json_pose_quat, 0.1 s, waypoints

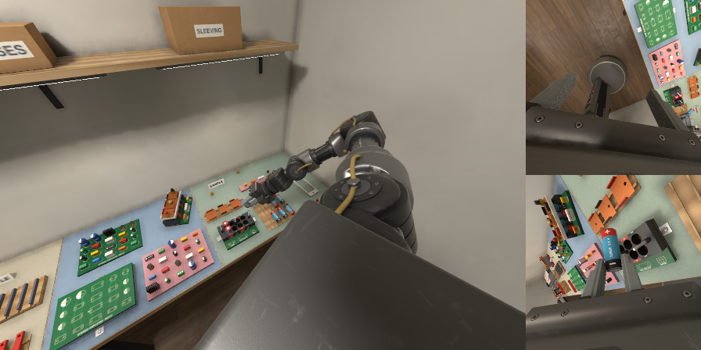R 450 -408 164, 54 38 -75, -54 -53 -65, 25. L 420 290 559, 0 0 -100, 50 -87 0, 110. Base. Head -52 44. Camera 100 -65 806, 44 -57 -69, -79 -61 0
{"right": {"position": [0.450, -0.408, 0.164], "rotation": [0.301, -0.856, 0.379, -0.180], "gripper": 0.025}, "left": {"position": [0.420, 0.290, 0.559], "rotation": [0.002, 0.966, 0.258, -0.001], "gripper": 0.110}, "base": [0.000, 0.000, 0.000], "head": [-0.910, 0.765]}

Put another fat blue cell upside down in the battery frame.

{"right": {"position": [0.458, -0.381, 0.179], "rotation": [0.347, -0.820, 0.456, -0.022], "gripper": 0.000}, "left": {"position": [0.420, 0.290, 0.558], "rotation": [0.002, 0.968, 0.252, -0.002]}}
